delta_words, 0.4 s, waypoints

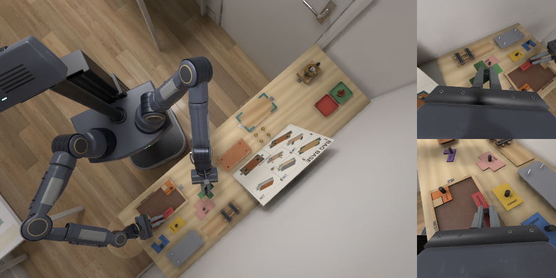R -233 1217 -288, 73 64 23, 30 0 -96, 12. L -3 1067 -130, 7 66 -75, -100 0 -10, 12. Base. Camera 1256, 1 100 10, 100 -1 0

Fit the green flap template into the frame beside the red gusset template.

R left 4 down 1 near 4 close 12 L right 0 tipaway 0 close 12 B500500500
